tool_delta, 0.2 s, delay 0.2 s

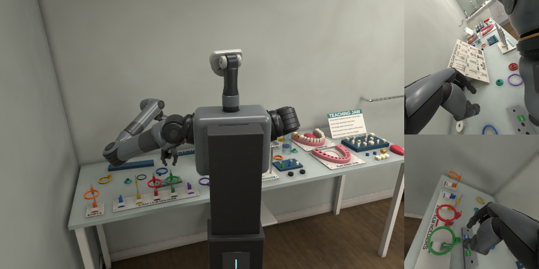R -199 731 1339, -2 100 -6, -98 0 20, 12, tips 17 26 124, 25 66 125, 6 43 75, -13 40 67. L -200 647 1494, 0 100 0, -82 0 -58, 13, tips 17 -26 123, 25 -67 125, 6 -44 75, -13 -41 67. Base. Camera 1754, -2 40 92, 100 4 0

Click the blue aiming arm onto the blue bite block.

R501500490500500500499t500500500i500500500m500500499r500500500 L500500500500500500499t500500500i500500500m500500500r500500499 B500500500
